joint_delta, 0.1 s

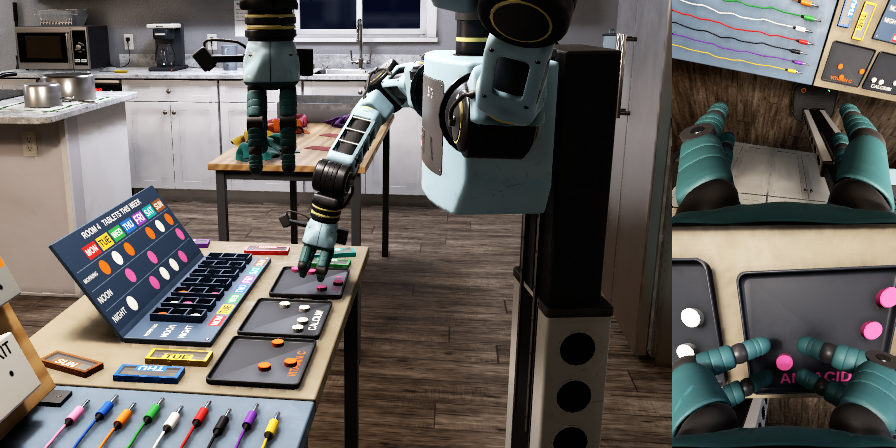R joints 82 82 -126 136 -138 60 -10, 312 -289 25, 20 -4 -98, -18 -98 0, 22, tips 19 -19 109, 19 19 109, -19 19 109, -19 -19 109. L joints 3 125 20 116 -49 93 -58, 358 312 400, 0 0 -100, 0 -100 0, 112, tips 19 66 131, 19 -66 131, -19 -66 131, -19 66 131. Torso joints 734. Base. Camera 318 1277 572, -3 -96 -26, -100 4 -1

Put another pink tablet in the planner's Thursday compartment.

R481477495477480482521498t500502500i500498500m500498500r500502500 B500500500
